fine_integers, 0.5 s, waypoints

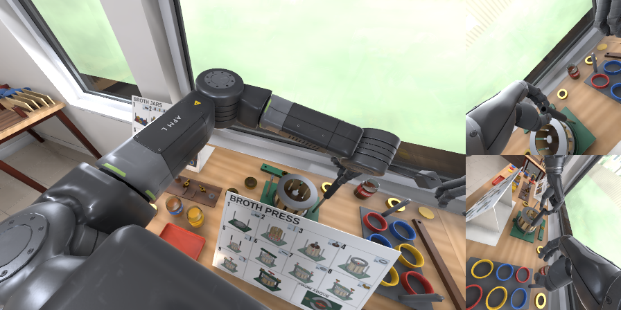R 473 -376 292, 0 0 -100, 21 98 0, 31, tips 15 23 124, 23 69 125, 7 70 125, -10 40 66, -21 39 59. L 463 -130 268, 1 -3 -100, -99 16 -1, 14, tips 15 -33 125, 24 -62 126, 6 -61 125, -10 -43 56, -22 -42 51. Base. Head 27 48. Camera 63 32 686, 59 31 -75, 46 -89 0
47281,-37595,29221,-3380,-31229,-63,3124,1467,2348,12401,2350,6944,12524,674,6999,12478,-983,4025,6584,-2144,3887,5945,46271,-12991,26841,20268,-23883,421,1354,1506,-3271,12473,2364,-6165,12559,562,-6084,12528,-999,-4334,5575,-2178,-4171,5101,0,0,0,4741,8394

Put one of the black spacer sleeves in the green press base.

47290,-37588,29213,-3378,-31227,-61,3070,1491,2346,12394,2338,6910,12533,676,7004,12475,-985,4026,6586,-2091,3889,5921,46216,-12979,18298,20265,-23881,444,0,1619,-4422,12157,2261,-5584,12378,546,-5516,12268,-1039,-4294,5570,-2126,-4127,5133,7,11,3,4735,8389
